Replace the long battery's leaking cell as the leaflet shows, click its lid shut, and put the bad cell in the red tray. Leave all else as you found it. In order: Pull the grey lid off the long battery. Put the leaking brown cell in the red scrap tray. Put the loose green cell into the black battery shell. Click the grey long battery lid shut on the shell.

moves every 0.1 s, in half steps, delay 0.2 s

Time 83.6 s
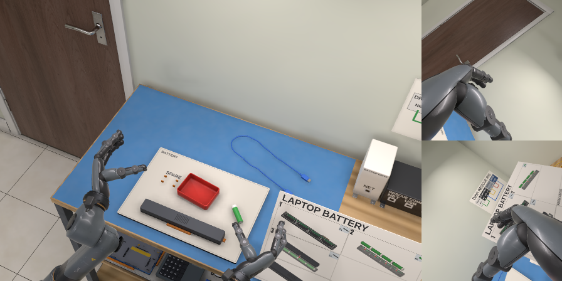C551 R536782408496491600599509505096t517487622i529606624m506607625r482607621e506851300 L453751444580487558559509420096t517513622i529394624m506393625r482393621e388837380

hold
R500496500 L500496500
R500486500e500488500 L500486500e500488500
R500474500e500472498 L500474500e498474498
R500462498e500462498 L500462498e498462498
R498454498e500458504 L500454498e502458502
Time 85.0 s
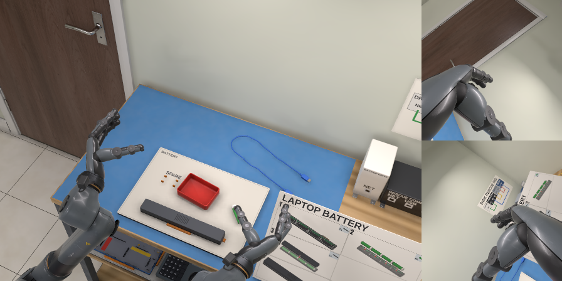C551 R536759408496491600599509505096t517487622i529606624m506607625r482607621e507830302 L453728444580487558559509420096t517513622i529394624m506393625r482393621e389815381

R500458500e500460500 L498458500e500460500
R500458500e500460500 L500458500e500460500
R500460500e500460500 L502460500e500460500
R500462500e500460498 L500462500e500462500
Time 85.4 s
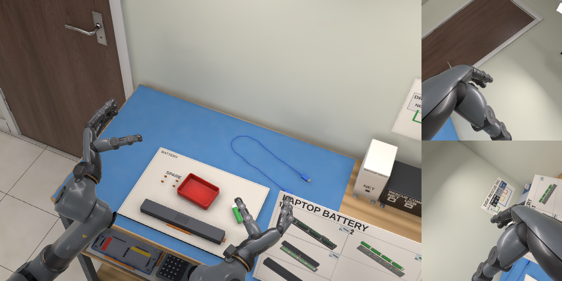C551 R536750408496491600599509505096t517487622i529606624m506607625r482607621e507821302 L452719445580487558559509420096t517513622i529394624m506393625r482393621e389806381

R500464500e498462496 L500464500e498464496
R498472498e495462488 L500472500e493466491
R498486498e497476490 L500486498e493480493
R500496500
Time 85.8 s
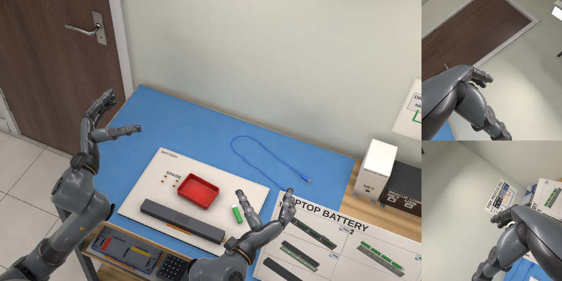C551 R536743408496491600599509505096t517487622i529606624m506607625r482607621e506812301 L453711445580487558559509420096t517513622i529394624m506393625r482393621e389798380

hold
hold
L500498502
hold
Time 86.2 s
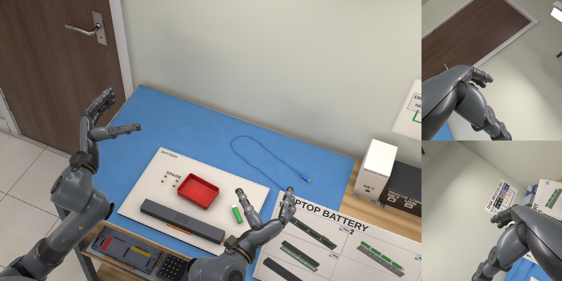C551 R536742408496491600599509505096t517487622i529606624m506607625r482607621e506811300 L453711444580487558559509420096t517513622i529394624m506393625r482393621e388797380

B504500500
B515500500
B530500500
B544500500
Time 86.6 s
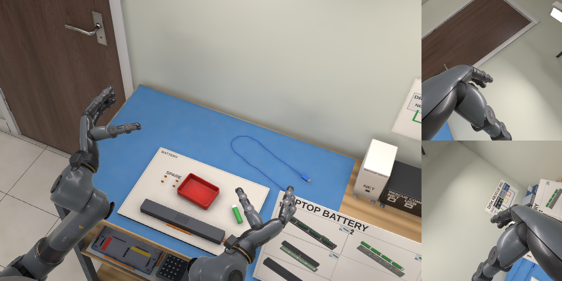C551 R537741409496491599599509505096t517487622i529606624m506607625r482607621e507811303 L453710445580487558559509420096t517513622i529394624m506393625r482393621e389797382

B552500500
B554500501
B551500501
B543500501
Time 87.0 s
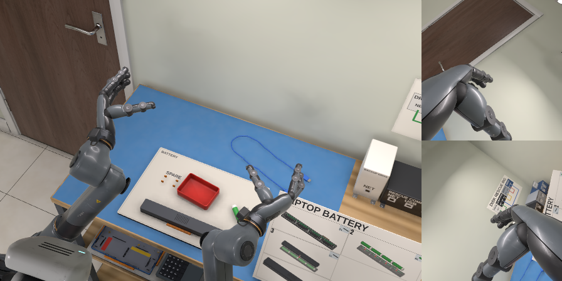C551 R546743431496492600599509505096t517487622i529606624m506607625r482607621e515811323 L462711468580488558559509420096t517513622i529394624m506393625r482393621e397797402

B530500500
B514500500
hold
hold
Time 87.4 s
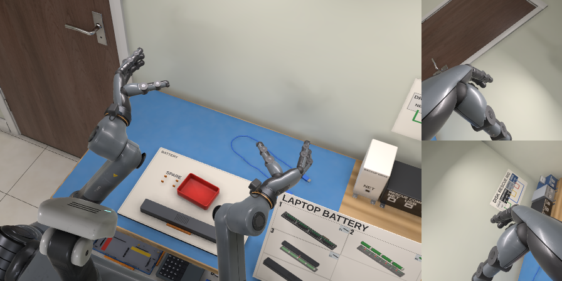C551 R551743445495492600599509505096t517487622i529606624m506607625r482607621e521811336 L467711481580488558559509420096t517513622i529394624m506393625r482393621e403797415

hold
hold
hold
hold
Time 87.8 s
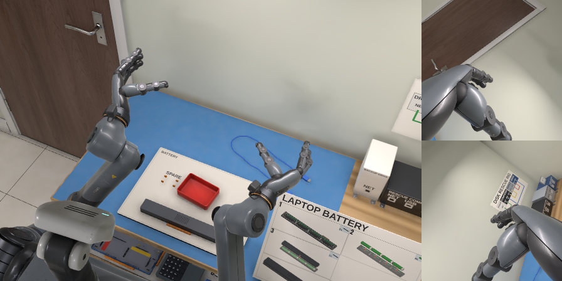C551 R550742443495491599599509505096t517487622i529606624m506607625r482607621e520811335 L466710479580487558559509420096t517513622i529394624m506393625r482393621e402797414

hold
hold
hold
hold
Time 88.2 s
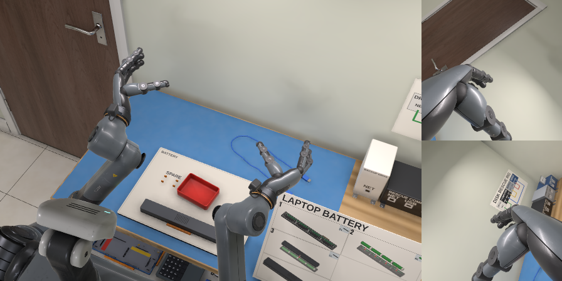C551 R550742443495491599599509505096t517487622i529606624m506607625r482607621e520811335 L466711479580487558559509420096t517513622i529394624m506393625r482393621e403797414

hold
Lr501516502
Lr504543493
Lr505561466
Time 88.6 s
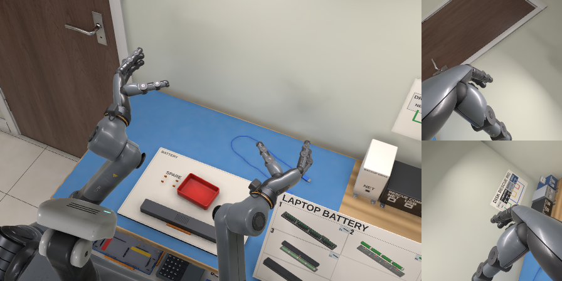C551 R550742443495491600599509505096t517487622i529606624m506607625r482607621e520811335 L467711479580487558559509420096t517513622i529394624m506393625r482397622e403797414

Lr503546449
hold
hold
Lr500501493
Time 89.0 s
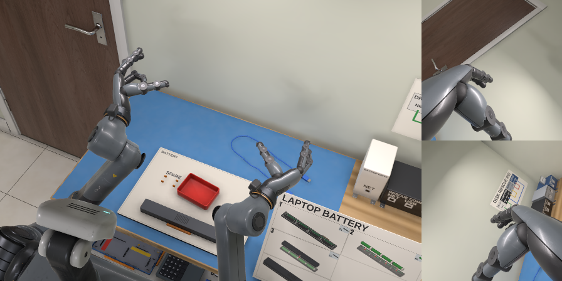C551 R550742443495491600599509505096t517487622i529606624m506607625r482607621e520811335 L467711479580487558559509420096t517513622i529394624m506393625r487460575e403797414

Lr500500495
Rm500496500
Rm500476498r501485501
Rm500450481r504457493
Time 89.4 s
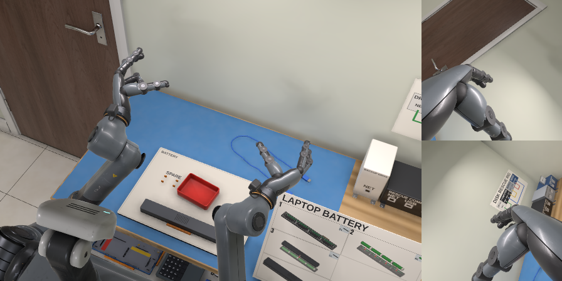C551 R550742443495491599599509505096t517487622i529606624m506606625r482607621e520811335 L467711479580487558559509420096t517513622i529394624m506393625r487460567e403797414

Ri500499500m500446457r505439466
Rm500467458r503453449
Rm500489475
Rm500497493
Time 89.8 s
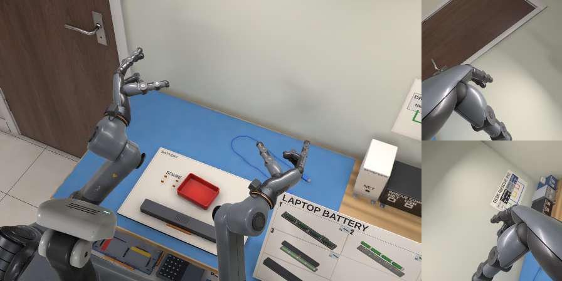C551 R550742443495491599599509505072t517487622i529605624m506546586r487543588e520811335 L467711479580487558559509420096t517513622i529394624m506393625r487460567e403797414

Rm500499495r500500492
Rt500501500i499496501r500501496 Lt500498501i500501501m500502500
R488512499496494498500t500507502i499488502r500501497 L503516494499504506500t500493502i499507501m500507500
R472526497491488495500t500512502i498484501 L507536487498506516500t500489502i499512501m500512500
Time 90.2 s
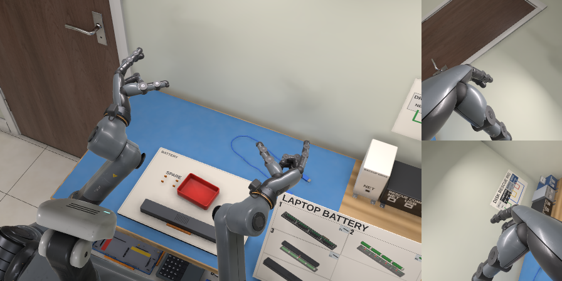C551 R550742443495491599599509505070t517487622i529604624m506544576r487540568e520811335 L467711479580487558559509420096t517512622i529395624m506394625r487460567e403797414

R453540494487482491500t500514501i499487500 L508552481496510524500t500490501i499514500m500512500
R441554493481478490500i499490499e515500444 L510566477495514529500t500488500i499512500m500512500e448512483
R439562492479474490500i500495500e522494438 L512572477495514531500t500490500i500505500m500505500e444508481
R439566490479472488500t500505499i500494500e524490435 L514574477495514533500t500497500i500503500m500505500e448506483
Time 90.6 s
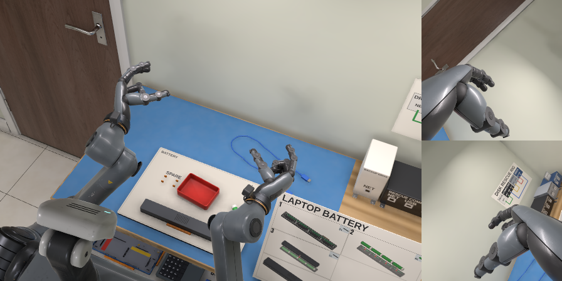C551 R541751442483502598598505517046t517503625i527586625m506544575r487540567e522812326 L469722475585503552551516416073t517499624i527411625m506408625r487460567e395800411

R442570485479472488500t500510500i500495501e526488437 L516574476493514533500t500499500m500501500e452502484
R444572483479472488500t500507500i499492500e528484439 L516576476493514535500t500491500i500506500m500505500r500499498e455500488
R448572481479472488500t500498500i500499500e533478443 L516574476495516533500t500498500i500501500m500502500r500499500e457496490
R452574480477472488500t500501500i500501500e535472446 L516572476495516533500t500493499i500503500m500505499r500500499e461494494
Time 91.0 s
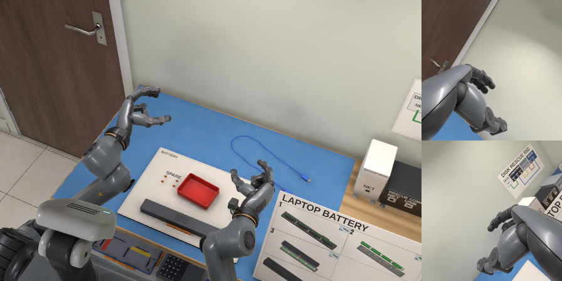C551 R527767439464519591593500537034t517511624i526579625m506544575r487540567e527809312 L472740470586527543537523410062t517493624i527415625m506413625r487460566e384801407

R458578476477472488500t500502500i500502500e537466446 L518574476493514533500t500503500i500497500m500499500r500500501e468490497
R463578473479472488500e541462448 L518574476493514533500t500503500i500498500m500499500
R467582471479472488500t500503500i500496500e544458454 L518576476493514535500r500500501
R473582470479472488500t501516498i499483497m500500498r500500498e547456463 L518574476495514533500
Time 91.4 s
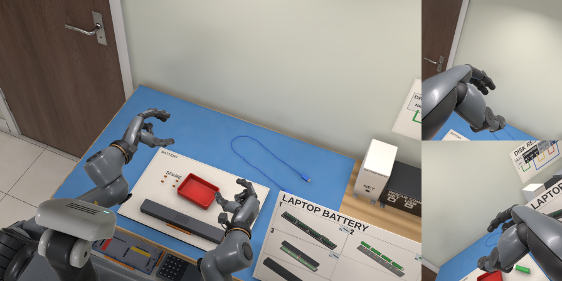C551 R516785433449538577583499556034t517511624i526579625m506544575r487540567e535802301 L476757464581549532521526406060t517491624i527415625m506414624r487459566e376799406

R477586474477472488500t500501500i500499500m500499500r500500501e550454475 L518574478495516533500
R482586480477474488500t500498500i501506500m500500501r500500501e551454491 L518574478493516533500
R489588489479474488500i501510501m500500501e553458507 L518572478493514533500
R494592497479472490500 L518574478493514533500
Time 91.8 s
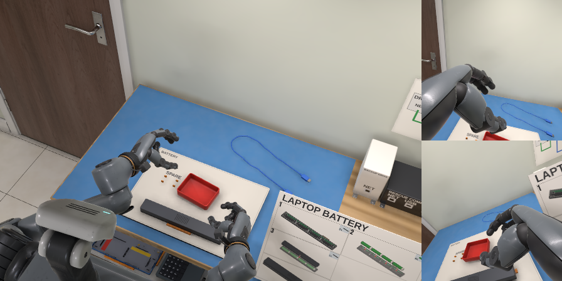C551 R510804427439554558570503571026t517516624i526575625m506543575r487540567e545793295 L480774459569569521503525403062t517492624i527414625m506414624r487460567e373796407

R501588508479472490500 L520574476493514533500
R508586519479474488500 L522576476495514533500
R512570523485482491500 L522576478495514533500
R512548519491490495500 L522576478493514533500e522492522
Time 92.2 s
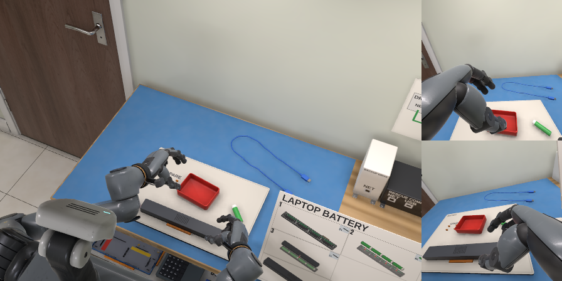C551 R510825427435567535554510583031t517514624i526579625m506544575r487540567e556786304 L484792453551585511488520403062t517492624i527414625m506414624r487460567e375795410

R507526511 L522574476493516533500
R502508504 L520574476495516533500
L522574476495514533500
L524574478493514531500
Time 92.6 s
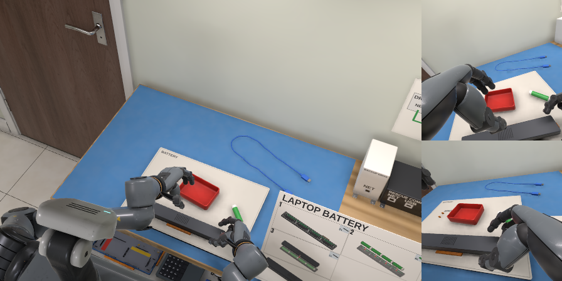C551 R512832430435570529551512585031t517514624i526579625m506544575r487540567e558785309 L488809448529596502473511404062t517492624i527414625m506414624r487460567e381794415

L526576479495514533500
L526574479495514531500e550496515
L522562482496510522500
L517548486497506512500
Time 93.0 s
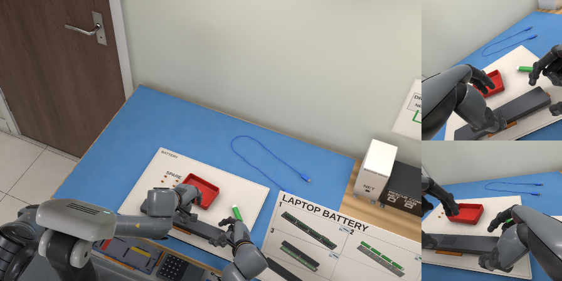C551 R512832430435570530551511585031t517514624i526579625m506544575r487540567e558786309 L493826443505600496462498408062t517492624i527414625m506414624r487460567e391794417

L509526493499502506500
L504508498
hold
hold
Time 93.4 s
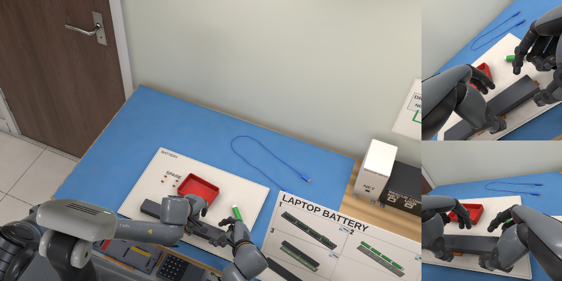C551 R512832430435570530551511585031t517514624i526579625m506544575r487540567e558786309 L495833441498600495460494409062t517492624i527414625m506414624r487460567e396795417

R505506506 L508504497
R509514511 L516508497500500498500
R511524515498500500500 L522516494502500498500
R513532513 L522522494502500498500
R509534507 L512526497
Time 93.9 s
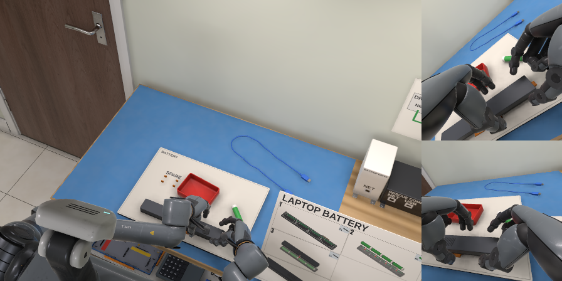C551 R513834432435570529551512585031t517514624i526579625m506544575r487540567e558786311 L498834441498600495460495409062t517492624i527414625m506414624r487460567e398795417

R502534502 L502528498
R500528498 L500524498
R498518498 L500518498
R500510500498500500500 L500510498
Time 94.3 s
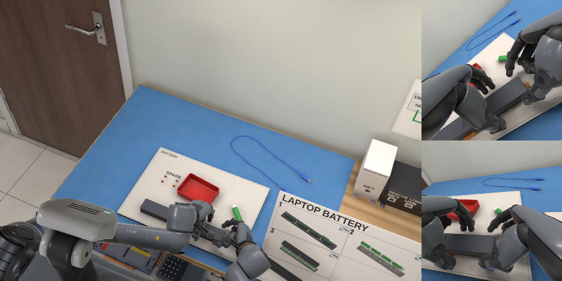C551 R514842433435570529551512585031t517514624i526579625m506544575r487540567e556789312 L500840440499600495460495409062t517492624i527414625m506414624r487460567e399797415

R500504500
hold
hold
Rt500504500i500497500 L495500494
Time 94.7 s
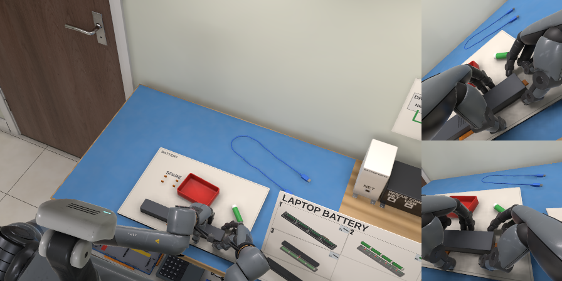C551 R514844433435570528551513585031t517514624i526579625m506544575r487540567e555789313 L500842440499600495460495409062t517492624i527414625m506414624r487460567e399797415

Rt500506500i500495500 L493502489
L495504486
Rt500504500i500495500 L497504490
Rt500504500i500495500 L497512492
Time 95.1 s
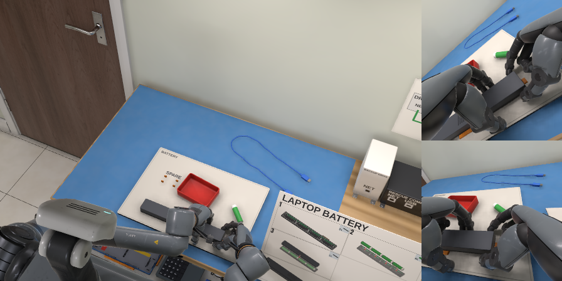C551 R514844433435570528551513585025t517518624i526575625m506544575r487540567e555789313 L499842438499600496460496409063t517492624i527414625m506413624r487460567e398798414

Rt500499500i500498500 L497520494e498498500
Rt501513497i499487497m500500499r500500498 L497520494m500503501
Rt502528492i498473491m500500497r500500497 L497518494
R500494502t504538486i497463484r500500497 Li500502501m500504502
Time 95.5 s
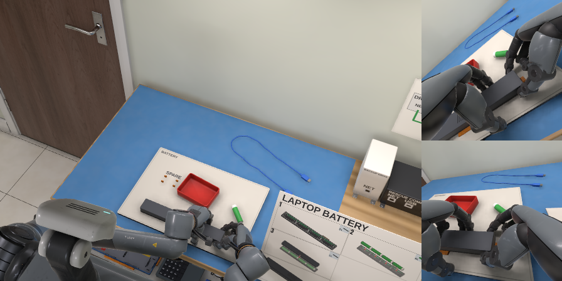C551 R514844433435570528551513585022t517520624i526573625m506544575r487540567e555789313 L499843438500600497460498408064t517492624i527413624m506411624r487460567e398797414

R502488502t504536487m500500497r500500497 Li500503501
R502484502t505537486i497462483m500500497r500500497 Lm500504502
R502482502i497462483m500500497r500500497 Lm500504502
R502490500t507538485m500500497r500500497 Lm500505501
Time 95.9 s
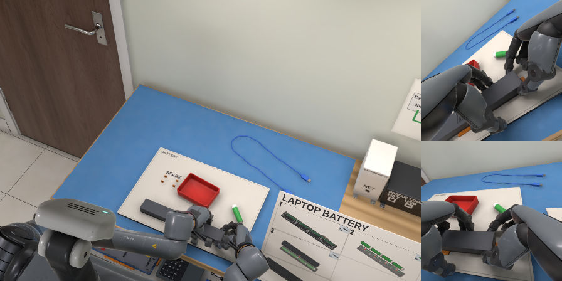C551 R514842433435570528551513585018t515523623i526571625m506544571r487540563e556789313 L499843438500600498460499408063t517493624i527413625m506412624r487460567e398797414

R502492500 Li500503500
R502496500m500500497r500501497
R502498500 Li500502499m500506501
Rm500500497
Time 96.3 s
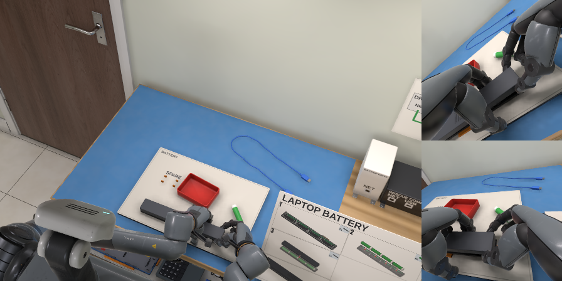C551 R514840433435570529551513585018t515523623i526571625m506544568r487540559e556788312 L499843438501600498460499408063t517493624i527414625m506412624r487460567e398797414

Rr500501499
hold
Rt508538485m500501499r500501499
L497516494t500498500i500502501m500503501
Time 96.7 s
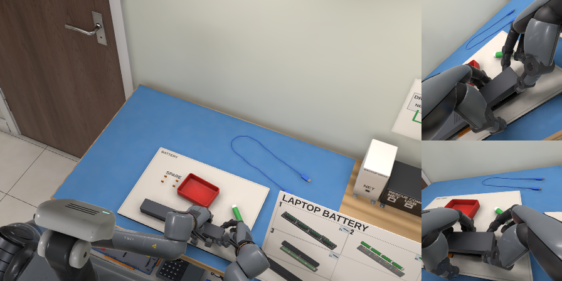C551 R514840433435570529551513585018t515523623i526571625m506544564r487542557e556788312 L499843438500600499460499408062t517493624i527415624m506412624r487460567e398797414

L502508502t500496500i500501501m500501501
L505498512i500501500
L508486517t500496500i500499500m500499500
L506474520t500496500
L484470520500500496500t500501500i500501500m500501500
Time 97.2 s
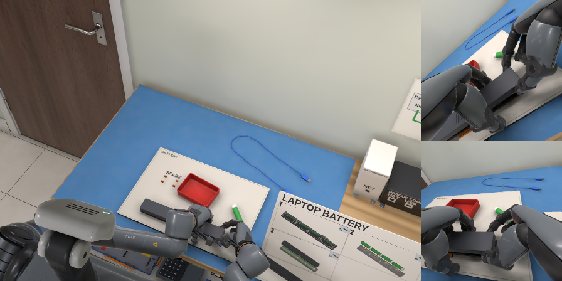C551 R514840433435570529551513585019t515523623i526571625m506545564r486543556e556788312 L499842439499600496460497409058t517489624i527416625m506413625r487460567e399796415

L458474522499500492500t500492499i500506499m500506499r500500499
L436490526499500490500t500499500i500501500m500502500r500501500
L433502530501500488500t500499500i500503500m500505500r500501500e415490494
L446514525501500490500t500497500i500503500m500503500r500500501
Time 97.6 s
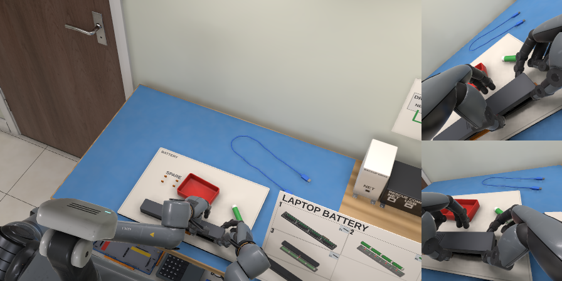C551 R514840433435570528551513585019t515523623i526571625m506545564r486543556e556788312 L494836444503600496459497409050t517484624i527419624m506416624r487460566e389795416

L467520515499500492500t501483497i499510499m500509498r500499498
L484514505t500501500i500501500m500501500r500499500
Lt499506500m500500501
Lt499508501r500500501
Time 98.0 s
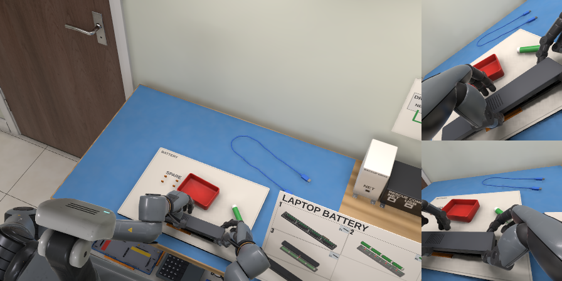C551 R514840433435570528551513585019t516523623i526571625m506545564r486543556e556788313 L484839449510599496459500409038t518478623i526425624m506422623r487460566e379794414

hold
Lt500497500i500503500m500503500
Rt508539484 Lt500494500i500505500m500505500
Lt500494500m500505500
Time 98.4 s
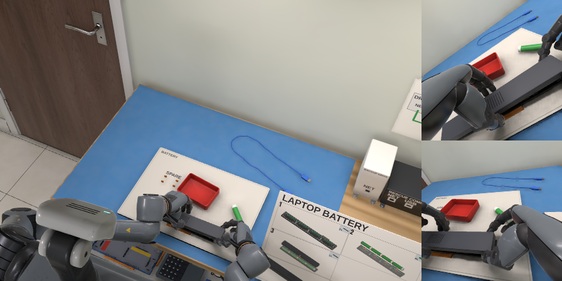C551 R514840433435570528551513585019t516523623i526571625m506545564r486543556e556788312 L484840449510599496459500409049t517486624i526421625m506421625r487459567e379794414

Lt500495500i500505500m500505500
Lt500496500i500505500m500506500
Lt500494499i500502500m500503499
Lt502478495i499509498m500509497r500500498
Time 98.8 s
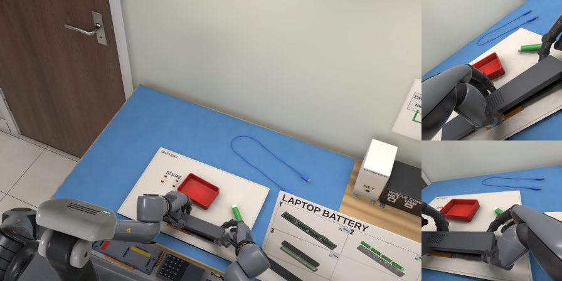C551 R514840433435570528551513585019t516523623i526571625m506545564r486543556e556788312 L484839449510599496459501409037t517481624i526427625m506427625r487459567e379794414

Lt504465488i499516496m500516494r500500497
Lt504461485i499519494m500519492r500500497
Lt504461485i498521494m500521492r500500497
Lr500500497
Lt505461485r500500497
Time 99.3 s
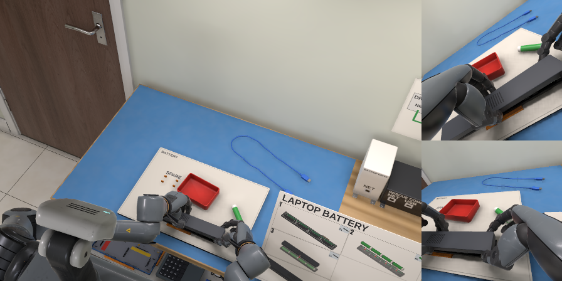C551 R514840433435570528551513585019t516523623i526571625m506545564r486543556e557788313 L484840449510599496459501409034t516478623i526428624m506428624r487459564e379794414

Lr500500497
Rt507530490i498471489
Rt502511498i499490498 Lr500499497
Rt500499500i500501500
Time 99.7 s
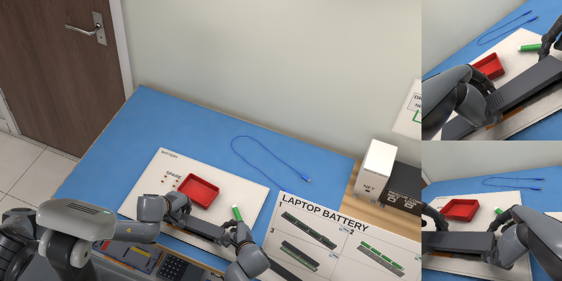C551 R514840433435570528551513585019t516523623i526571625m506545564r486543556e557788313 L484840449510599496459500409033t516478624i526428624m506428624r487459560e379794414

Rt500499500i500501500
Rt500499500i500501500 Lr500499499
Rt500498500i500501500
Rt500494500i500505500m500500502r500499502
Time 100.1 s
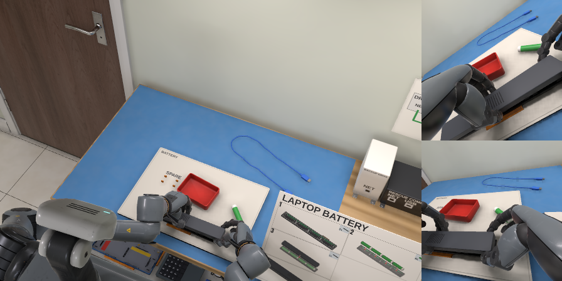C551 R514840433435570528551513585023t516520624i526574625m506545564r486543556e557788312 L484839449510599496459500409033t516478624i526428624m506428624r487458557e379794414

Rt501492500i501508500m500499505r500499505
Rt501495500i501505500m500500506r500499505
Rt501499500i500501500m500500506r500499506
Ri500497500m500500505r500499505
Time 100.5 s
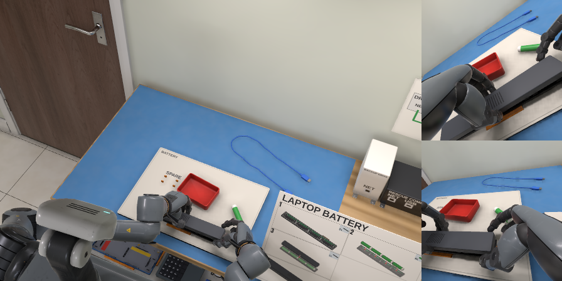C551 R514840433435570528551513585032t516513624i527580625m506544568r487541561e557788313 L484839449510599496459500409033t516478624i526428624m506428624r486458557e379794414

Rt500501500m500499504r500499504
L500496500
Rm500500502 L494482503
R500498500500500498500 L485466507502500500500
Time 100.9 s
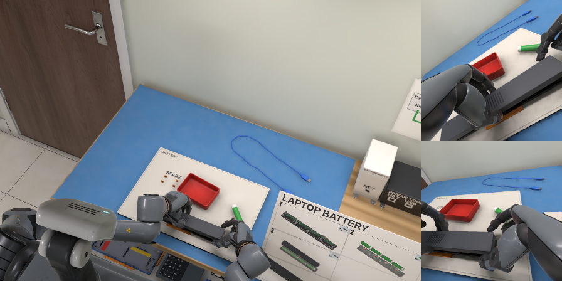C551 R514840433435570528551513585030t517514624i526578625m506543574r487540566e557788313 L484839449510599496459500409033t516478624i526428624m506428624r486458557e379794414

R496492502497502492500e503498506 L461458516508500497500
R492484503493504487500 L436460526514498497500
R488480503490506483500 L419470532522498494500
R484480505492506481500 L411482534527498491500e408466464
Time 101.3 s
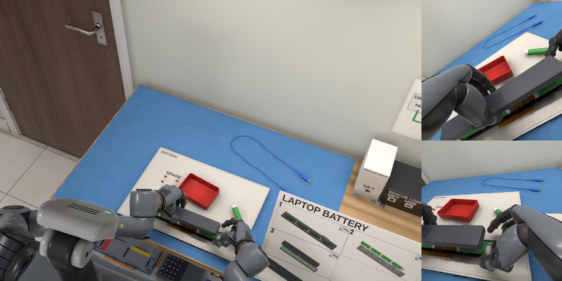C551 R514838433439575527553512584030t517514624i526578625m506544575r487540566e557788314 L476831453512599502460506409033t516478624i526428624m506428624r486458557e370790413

R482484506490506481500 L409492537529498489500e410462456
R482486506490506481500 L411498536529498489500
R480486506490504481500 L409502535529498491500
R480488506490504481500 L407504537529498491500
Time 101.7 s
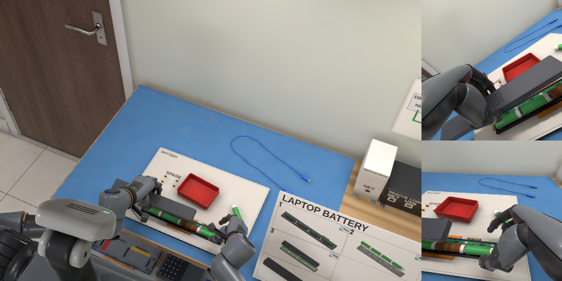C551 R511835434452584524558510581030t517514624i526578625m506544575r487540566e555790319 L456828461519595523462529412033t516478624i526428624m506428624r486458557e351783404

R480492506490506481500 L409504537529498491500e448474439
R481492508490506481500 L411506536529498489500e460486433
R479492508490504481500 L411508536529498489500e471504424
R478494506490504481500 L411510536529498489500e486522419
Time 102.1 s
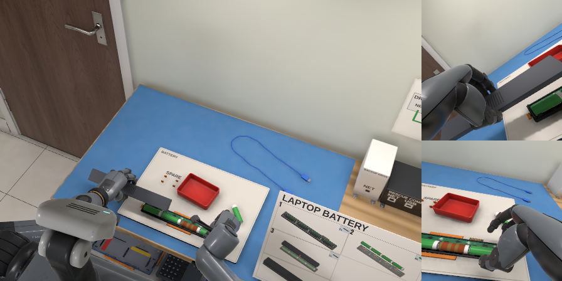C551 R507833435466592520563507577030t517514624i526578625m506544575r487540566e553793328 L436828470524586544466550420033t516478624i526428624m506428624r486458557e339777390

R478496506490506481500 L415512534527498491500e497528424
R477496508490506481500 L420518530524498494500e499516452
R479496508490504481500 L438518524518498494500
R482498506492504483500 L459512518512500495500
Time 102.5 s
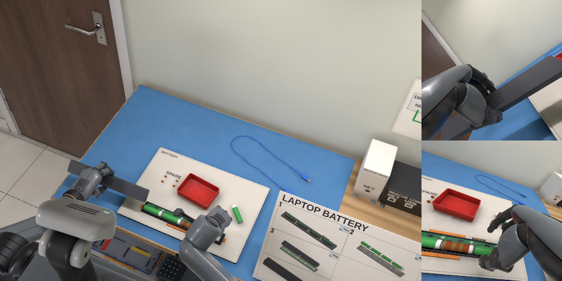C551 R503832437481597514567503575030t517514624i526578625m506544575r487540566e549795338 L418830477528574561470567432033t516478624i526428624m506428624r486458557e337781375

R488498503495502490500 L481502510
hold
hold
R502500500
